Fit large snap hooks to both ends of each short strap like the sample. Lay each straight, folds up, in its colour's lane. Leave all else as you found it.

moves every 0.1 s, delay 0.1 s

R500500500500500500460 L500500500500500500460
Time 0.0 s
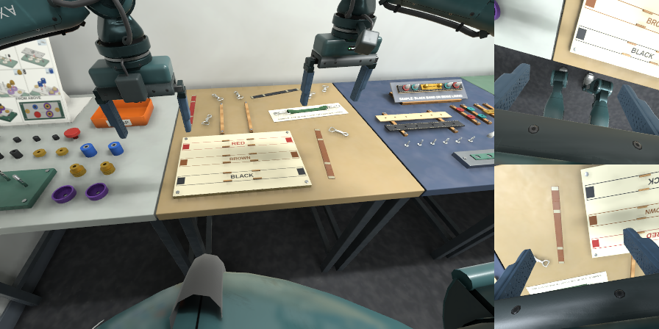C545 R547555357500600500401500484110e597511303 L455557332500600500599500517110e398513284

R504501499500503500460 L498503498500500500460
R511502498500507500460 L495507495500500500460
R522504496500514500460 L491514490500500500460
R534506493500521500460 L486522486500500500460
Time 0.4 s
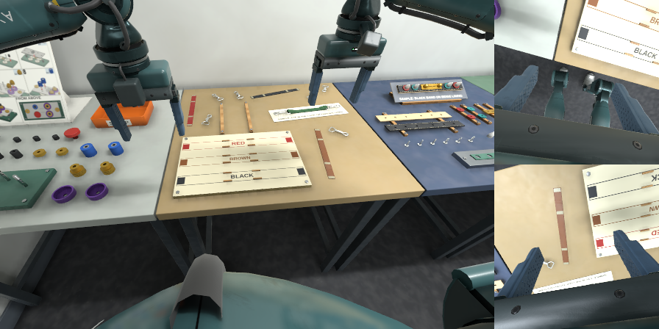C545 R551556356500600500400500495079e601512301 L453560330500600500599500517082e396514283

R544507491500528500460 L483527483500500500460
R552508489500533500462 L482527482500500500460
R555509489500535500500 L485523484500500500468
R556510488500536500500 L489517488
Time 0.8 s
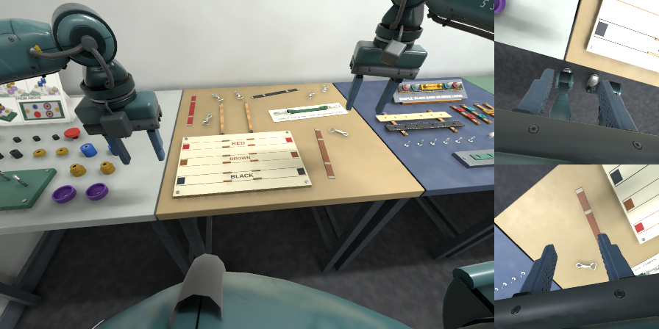C545 R572559352500600500408500538043e613516291 L446571323500600500599500517046e387520277

R556510488500536500500 L494509494
R557509488500536500500e522510470
R557509489500536500500
R556509489500535500500 L500500500
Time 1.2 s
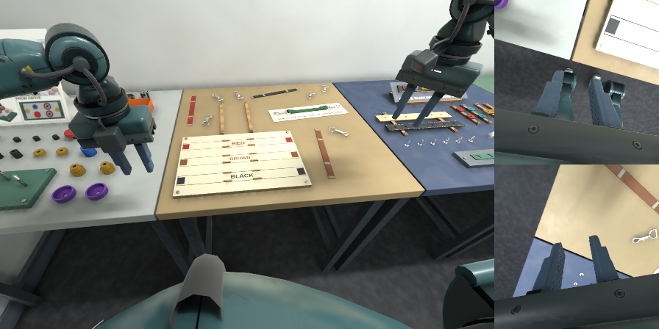C545 R595563347499600500439499580032e623521278 L445573322500600500599500517032e386521276

R555510489500535500500
R556510489500536500500
R556509488499536499500
R556509488499536499500
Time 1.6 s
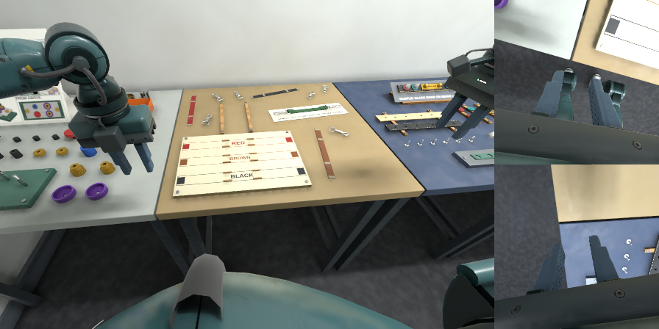C545 R618567342499600500487500599032e628527269 L445573322500600500599500517032e386521276

R555509489500535500500
R556510489500535500500
R553509489500533499500
R547508490500530499500
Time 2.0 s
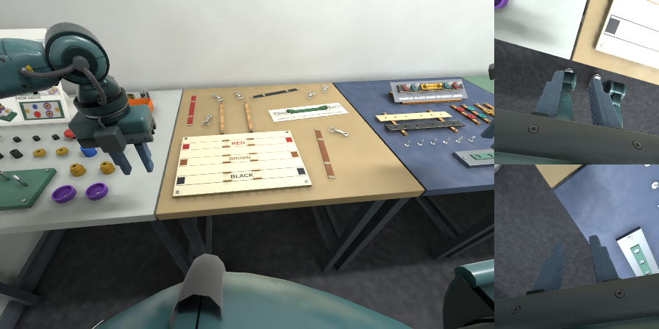C545 R641571337499600500536501593032e629530264 L445573322500600500599500517032e386521276

R537506493500524499500
R526505495500516500500
R514502498500509499500
hold
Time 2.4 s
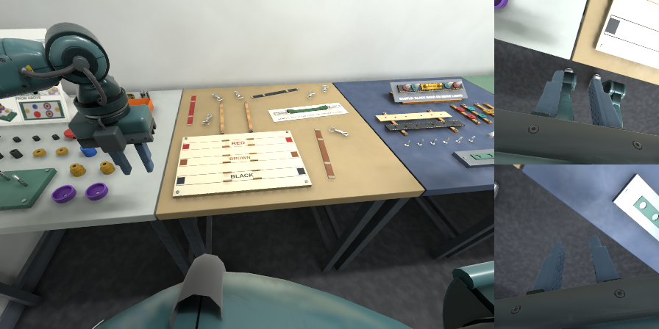C545 R653573334500600500559501580032e629530264 L445573322500600500599500517032e386521276

hold
hold
R500500500
B500500501
B501497505
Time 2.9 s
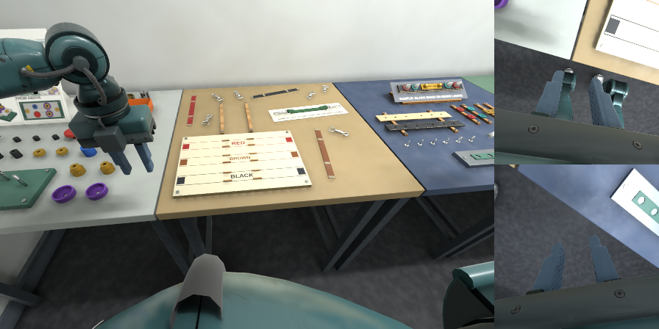C545 R653573334500600500560500580032e629530264 L445573322500600500599500517032e386521276

B502493514
B503488524
B505484534
B506480543
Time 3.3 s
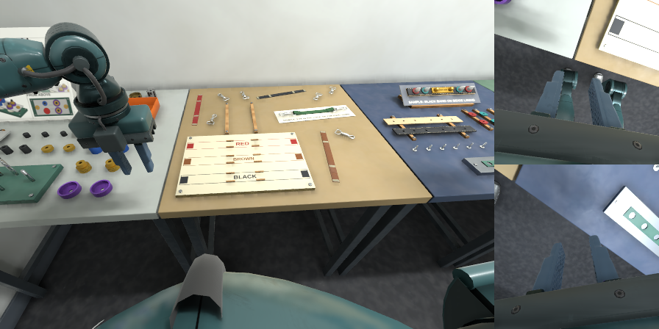C545 R653573334500600500560500580032e629530264 L445573322500600500599500517032e386521276

B508476552
B509472559
B510469566
B511467571
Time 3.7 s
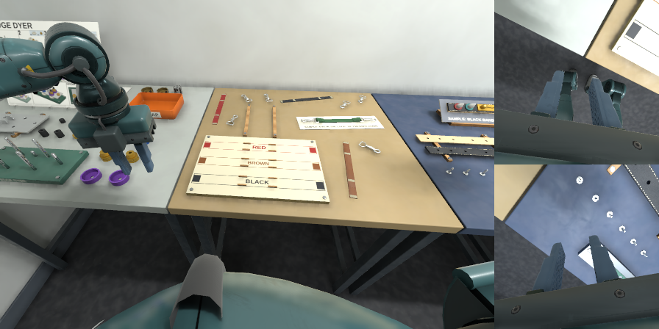C545 R653573334500600500560500580032e629530264 L445573322500600500599500517032e386521276

B512465576
B513463579
B514462582
B514461583
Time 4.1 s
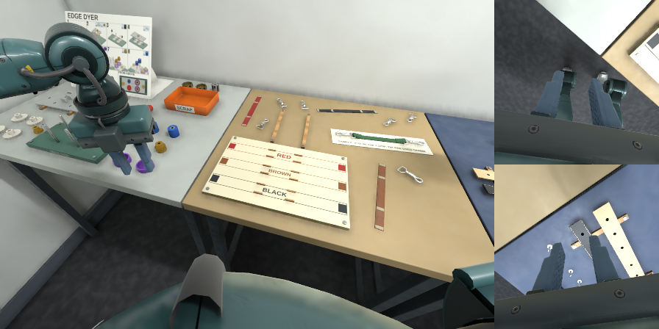C545 R653573334500600499560500580032e629530264 L445573322500600501599500517032e386521276

B514462582
B513462581
B513464578
B512465575
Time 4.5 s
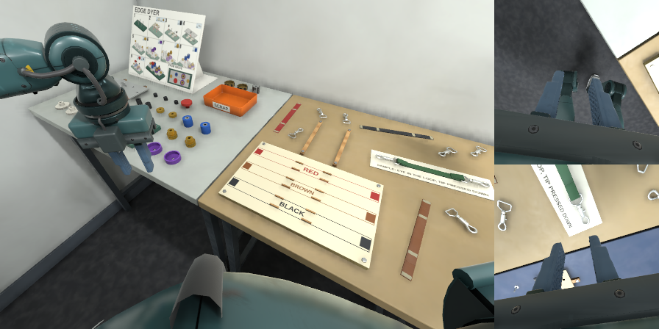C545 R653573334500600499560500580032e629530264 L445573322500600500599500517032e386521276

B511468570
B510470564
B508474556
R500500500 B507477548
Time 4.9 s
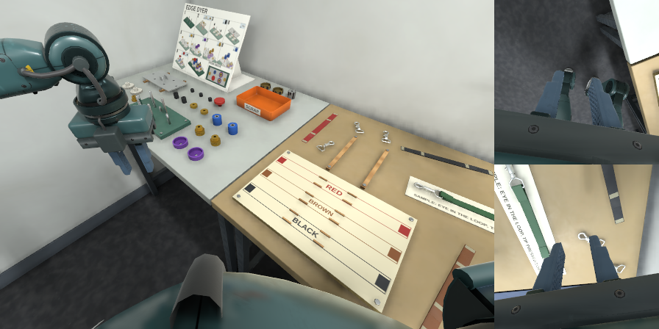C545 R653573334500600499560500580032e629530264 L445573321500600500599500517032e386521275

B506481540
B505485532
B503490522
B501495512
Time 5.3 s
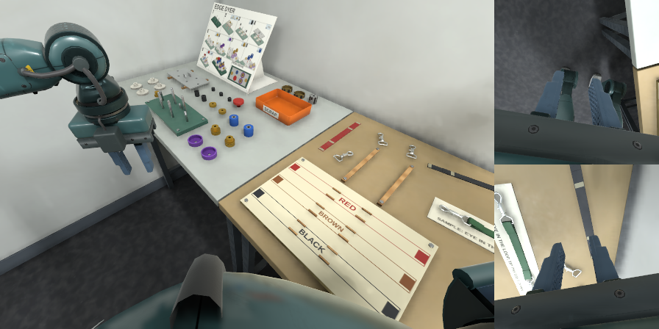C545 R653573334500600499560500580032e629530264 L445573321500600500599500517032e386521275

hold
hold
hold
hold
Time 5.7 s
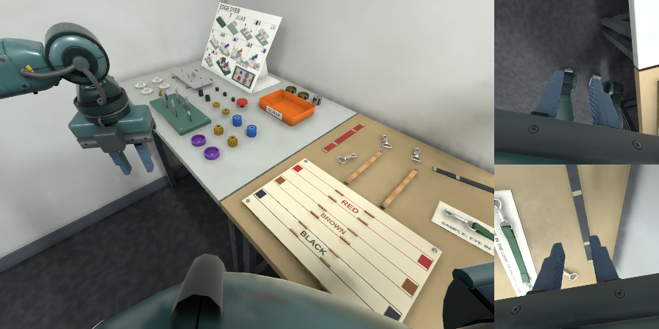C545 R653573334500600499560500580032e629530264 L445573322500600500599500517032e386521276

R501506500
R502513500
R503525500
R505533501
R505538501
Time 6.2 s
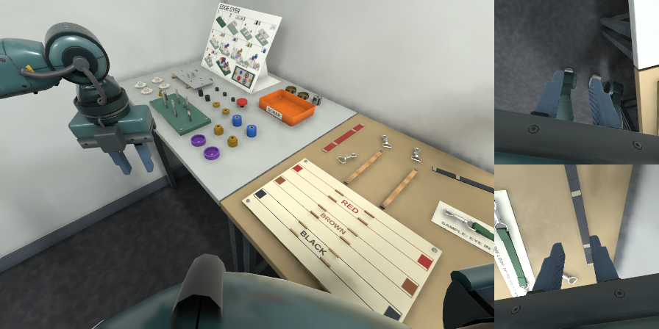C545 R654580334500600499560500580032e630531264 L445573322500600500599500517032e386521276

R505537502
R504529501
R503518501
R501508500
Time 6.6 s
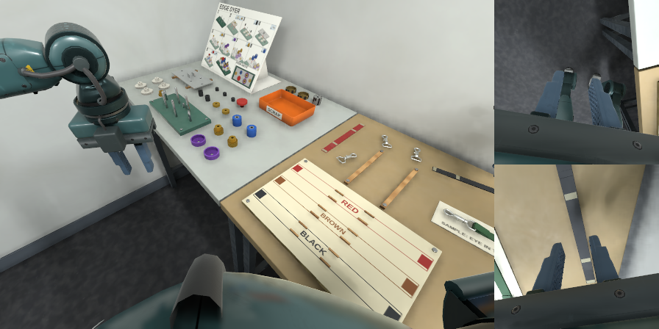C545 R656594335500600499560500580032e629532265 L445573321500600500599500517032e386521276

R500503500
hold
hold
R500504500
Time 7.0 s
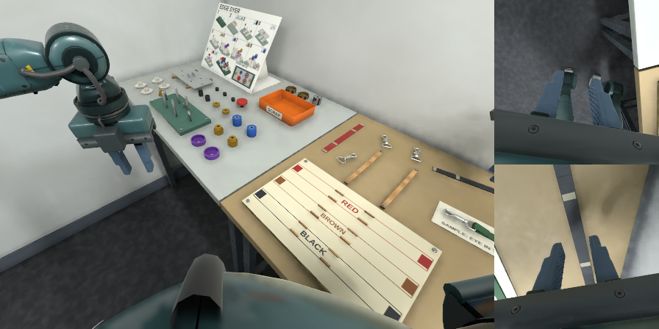C545 R656595335500600499560500580032e629532265 L445573322500600500599500517032e386521276

R501509500
R502517500
R502521500
R501521501
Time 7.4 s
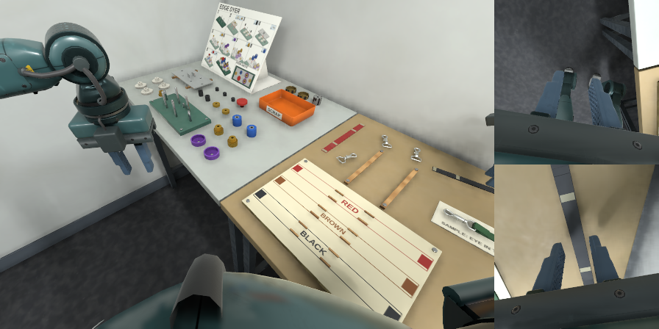C545 R657601335500600499560500580032e629533267 L445573322500600500599500517032e386521276

R500517501501500501500
R500511500
R500506499
R500503500
